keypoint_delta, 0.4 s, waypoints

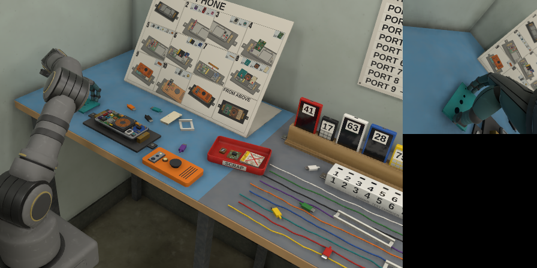R -326 786 1298, 3 100 0, 58 -1 82, 57, tips 13 5 105, 18 73 105, 3 76 105. Base. Camera 804, 4 56 83, 100 -7 0

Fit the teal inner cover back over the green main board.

R501488500508500513490501489t501522498i500488499m500491499 B500500500
